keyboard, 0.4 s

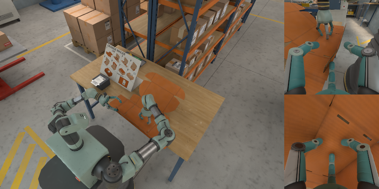R 52 1134 704, 0 100 -1, -63 -1 -77, 54, tips 0 -36 147, 29 21 146, -30 18 146. L -180 1056 760, 89 25 -38, -23 -49 -84, 74, tips 0 45 147, 39 -23 146, -40 -22 146. Base. Camera 1952, 1 76 64, 100 -1 0

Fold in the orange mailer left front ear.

R> z5 index 3 -3 0 middle -1 0 -1 L> d61 r6 s14 i2 e4 j3 x1 middle 1 0 0
